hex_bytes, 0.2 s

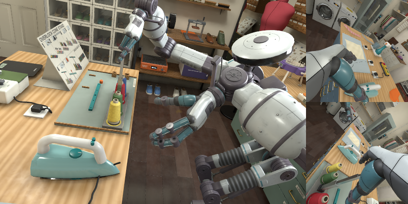R -69 342 934, -33 94 -7, -9 -11 -99, 84, tips 21 -13 152, 22 128 153, 9 55 92. L 79 360 518, -89 43 13, 3 -22 97, 119, tips 21 14 152, 30 -130 154, 6 -130 154. Base. Camera 1523, 9 51 85, 98 -18 0

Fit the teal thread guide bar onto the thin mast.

8008008008008008004838027F27FF8027EC803800800800800800800800800800000800800800800800800800800800800800800
